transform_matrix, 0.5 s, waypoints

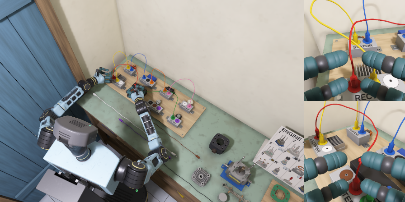R 645 65 134, 75 61 -26, 64 -77 2, 13, tips 19 -15 109, 19 15 109, -19 15 109, -19 -14 109. L 702 282 132, 90 -35 -26, -38 -92 -7, 13, tips 19 15 109, 19 -14 109, -19 -15 109, -19 15 109. Base. Camera -120 -431 1408, 47 23 -85, 39 -92 -3
right matrix: 0.184 0.640 0.746 0.645 0.180 -0.768 0.615 0.065 0.966 0.021 -0.257 0.134; gripper: 0.013; thumb: 0.019 -0.015 0.109; index: 0.019 0.015 0.109; middle: -0.019 0.015 0.109; ring: -0.019 -0.014 0.109
left matrix: 0.217 -0.376 0.901 0.702 -0.161 -0.924 -0.347 0.282 0.963 -0.070 -0.261 0.132; gripper: 0.013; thumb: 0.019 0.015 0.109; index: 0.019 -0.014 0.109; middle: -0.019 -0.015 0.109; ring: -0.019 0.015 0.109
base: 0.000 0.000 0.000

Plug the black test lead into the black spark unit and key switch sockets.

right matrix: 0.237 0.861 0.449 0.545 0.590 -0.495 0.638 0.026 0.772 0.114 -0.626 0.162; gripper: 0.014; ring: -0.019 -0.015 0.109
left matrix: 0.452 -0.424 0.785 0.619 -0.609 -0.790 -0.077 0.276 0.652 -0.443 -0.615 0.161; thumb: 0.019 0.016 0.109; index: 0.019 -0.015 0.109; middle: -0.019 -0.014 0.109
